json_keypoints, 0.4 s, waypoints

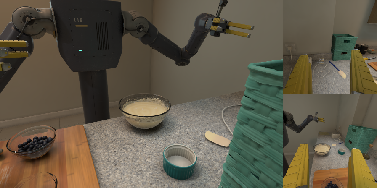R 402 -251 301, 21 98 -7, 98 -21 -1, 110. L 460 477 356, 96 -26 -7, -24 -95 18, 110. Camera 933 -179 382, -82 42 -39, 45 89 1
{"right": {"points": [376.4, -368.2, 308.9, 338.0, -237.5, 301.2, 465.2, -264.9, 300.1]}, "left": {"points": [344.1, 508.2, 363.9, 444.0, 415.2, 367.3, 475.5, 539.3, 343.8]}}

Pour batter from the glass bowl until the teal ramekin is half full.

{"right": {"points": [381.2, -363.4, 307.4, 364.5, -236.6, 298.5, 452.2, -257.2, 296.6]}, "left": {"points": [348.6, 505.0, 360.5, 453.3, 431.1, 358.9, 474.9, 517.0, 342.6]}}
